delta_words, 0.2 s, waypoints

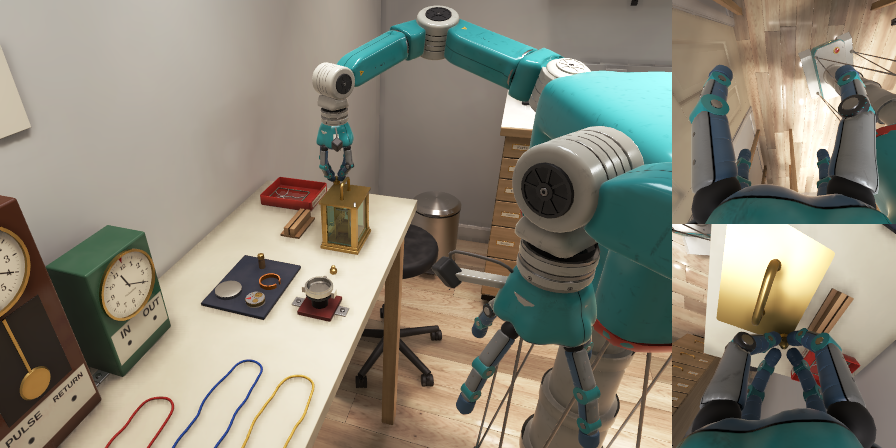R -14 457 1000, 0 100 0, -74 0 67, 14, tips 0 -14 123, 14 0 123, 0 14 123, -14 0 123. L 176 370 322, 0 100 0, -40 0 92, 126, tips 0 73 123, 73 0 123, 0 -73 123, -73 0 123. Base. Camera 604, -2 51 86, 100 3 0

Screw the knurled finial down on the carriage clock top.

R right 1 down 1 ccw 30t500500500i500500500m500500500r501500500 L right 0 B500500500
